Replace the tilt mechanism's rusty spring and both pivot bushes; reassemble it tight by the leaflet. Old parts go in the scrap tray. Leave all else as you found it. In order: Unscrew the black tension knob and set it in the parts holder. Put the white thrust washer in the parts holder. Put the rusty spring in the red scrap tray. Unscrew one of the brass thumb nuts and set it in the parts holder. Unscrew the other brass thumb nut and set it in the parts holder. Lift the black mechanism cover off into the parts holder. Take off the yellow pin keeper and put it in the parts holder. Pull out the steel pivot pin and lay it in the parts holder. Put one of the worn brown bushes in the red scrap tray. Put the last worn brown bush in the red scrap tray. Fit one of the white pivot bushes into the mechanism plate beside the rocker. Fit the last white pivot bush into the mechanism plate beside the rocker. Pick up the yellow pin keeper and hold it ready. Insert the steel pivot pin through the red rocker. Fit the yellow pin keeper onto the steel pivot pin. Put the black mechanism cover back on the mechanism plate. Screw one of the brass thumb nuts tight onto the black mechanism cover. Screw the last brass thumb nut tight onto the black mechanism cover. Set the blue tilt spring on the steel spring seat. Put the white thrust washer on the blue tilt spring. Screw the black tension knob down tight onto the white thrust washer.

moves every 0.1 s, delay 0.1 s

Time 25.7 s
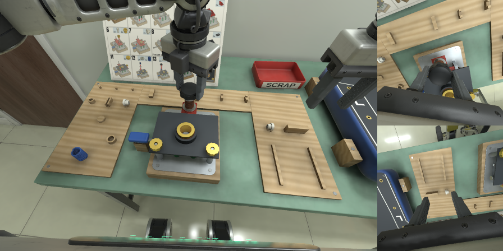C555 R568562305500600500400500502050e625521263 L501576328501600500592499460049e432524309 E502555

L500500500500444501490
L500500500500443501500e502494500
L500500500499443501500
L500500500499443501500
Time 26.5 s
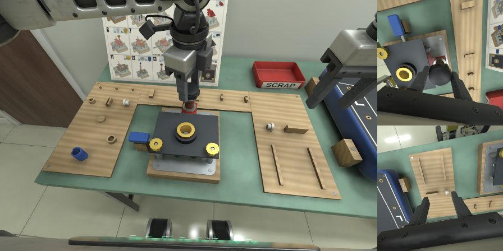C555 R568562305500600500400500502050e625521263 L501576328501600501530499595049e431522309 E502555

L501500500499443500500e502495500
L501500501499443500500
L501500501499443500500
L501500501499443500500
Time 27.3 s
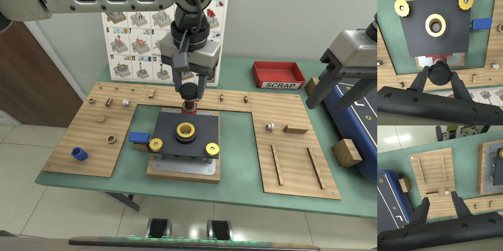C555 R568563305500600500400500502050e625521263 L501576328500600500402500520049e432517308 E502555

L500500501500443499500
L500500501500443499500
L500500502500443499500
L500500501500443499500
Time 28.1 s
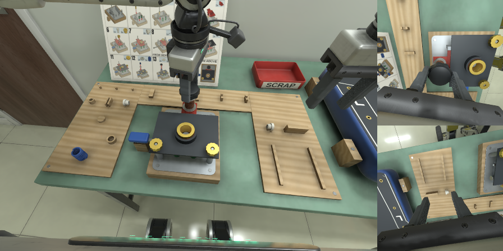C555 R568562305500600500400500502050e624521263 L501576328500600499477499403049e433513308 E502555

hold
hold
L500500501500523500513
L500500501500546500500
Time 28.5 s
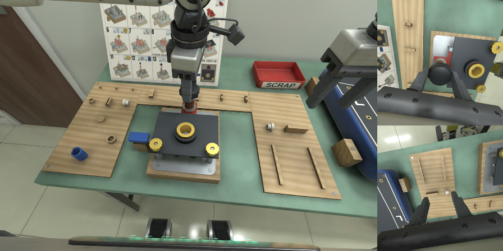C555 R568562305500600500400500502050e625521263 L501576328500600500467500406062e433513308 E502555

L500500500500557499500
L500500500500557499500
L500500500501557500500
L500500500501557500500
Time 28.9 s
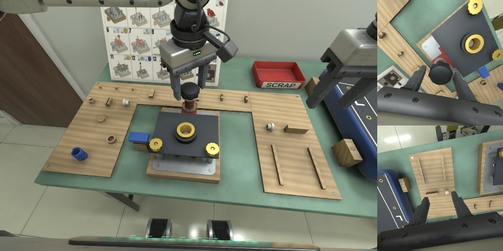C555 R568562305500600500400500502050e625521263 L501576328501600500408500461062e432516308 E502555

L500500499500557500500
L500500500500556500500
L500501500500556500500
L500500500500557500500
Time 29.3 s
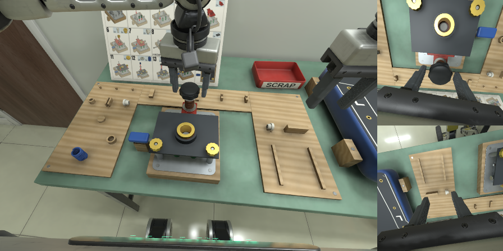C555 R568562305500600500400500502050e625521263 L501576328500600500409500542062e432519308 E502555

L500500500500557499500
L500500500500557499500
L500500500500557500500
L500500500500557500500
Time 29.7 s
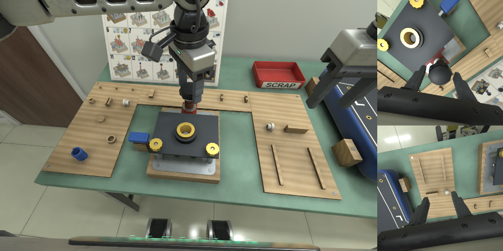C555 R568562305500600500400500502050e625521263 L501576328501600500471501596062e432521309 E502555

L500500500500556500500e500500500
L500500500500556500500
L500500500500557500500
L500500500500557500500
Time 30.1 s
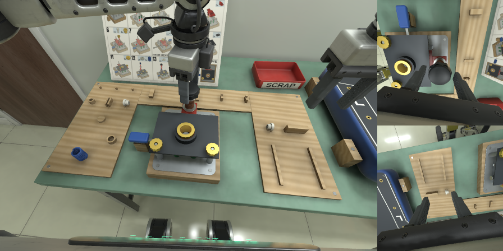C555 R568563305500600500400500502050e625521263 L501576328500600500552500585062e432521309 E502555

L500500500500557499500
L500500500500557499500
L500500500500557500500
L500500500501556500500
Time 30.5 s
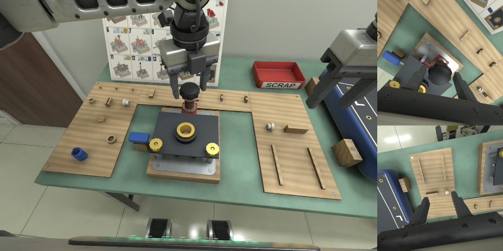C555 R568563305500600500400500502050e625521263 L501576328501600499598499518062e432523309 E502555

L500500500500556500500
L500500500500557500500
L500500500500557500500
L500500500500549500460
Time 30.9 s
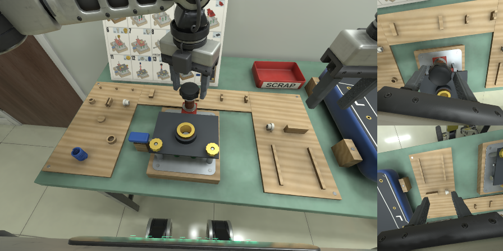C555 R568563305500600500400500502050e625521263 L501576328501600500580499439062e432524309 E502555

L500500500500510500460
L500500500500468500460e501496500
L500500500500447500490
L500500500500444500490
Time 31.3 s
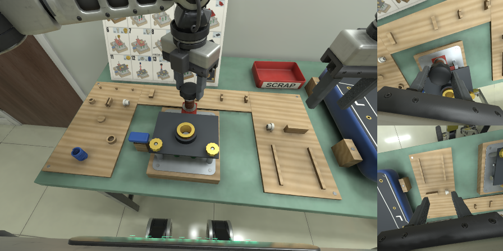C555 R568562305500600500400500502050e625521263 L501576328501600500592499460050e432523309 E502555

L500500500500444500490
L500500500500443500500
L500500500500443500500
L500500500500443500500
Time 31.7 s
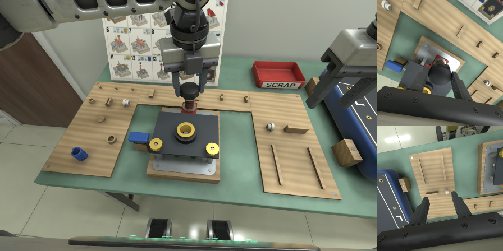C555 R568562305500600500400500502050e625521263 L501576328501600500591499541050e431523309 E502555

L500500500499443500500e502494500
L501500500499443500500
L501500500500443501500
L501500500499443501500
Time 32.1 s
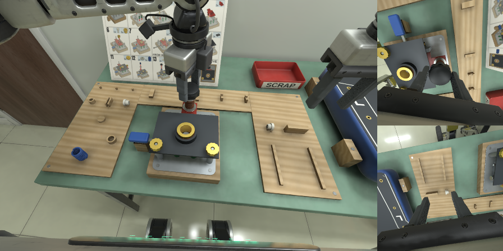C555 R568562305500600500400500502050e625521263 L501576328501600500530499595050e431521309 E502555

L501500500499443500500
L501500501499443500500
L501500501499443500500
L501500501499443500500
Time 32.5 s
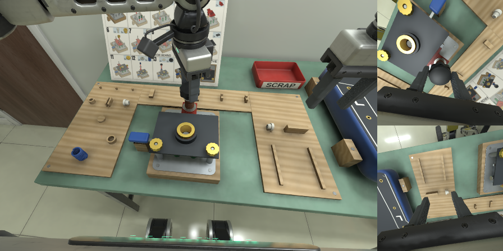C555 R568562305500600500400500502050e625521263 L501576328500600500449500586050e432520309 E502555

L501500501499443500500
L501500501499443500500e500494499
L501500501500443499500
L500500501500443499500
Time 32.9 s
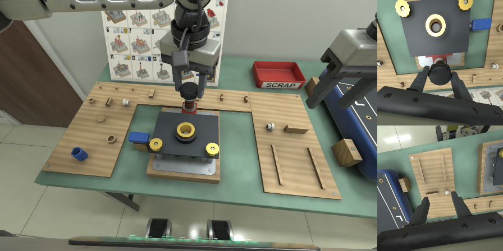C555 R568562305500600500400500502050e625521263 L501575328500600500402500520050e432517308 E502555

L500500501500443500500
L500500501500443500500
L500500501500443500500
L500500501500443500500
